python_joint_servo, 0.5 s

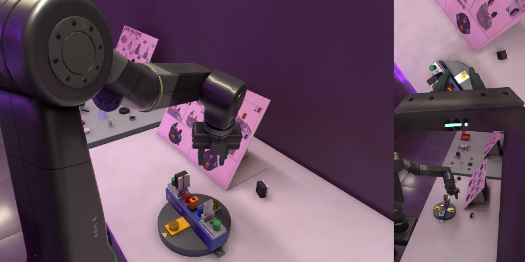R joints -25 18 88 14 61 -36, 485 181 162, 11 28 -95, 83 -55 -7, 44. Torso joints 385. Base. Camera 83 -276 613, 53 68 -51, 79 -61 0
arm.servo_j([-0.438, 0.315, 1.543, 0.241, 1.070, -0.629])
arm.gripper.move(0.044)
torso.move(0.385)
base.move(0.000, 0.000, 0.000)

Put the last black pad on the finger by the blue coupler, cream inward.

arm.servo_j([-0.401, 0.415, 1.460, 0.168, 1.083, -0.265])
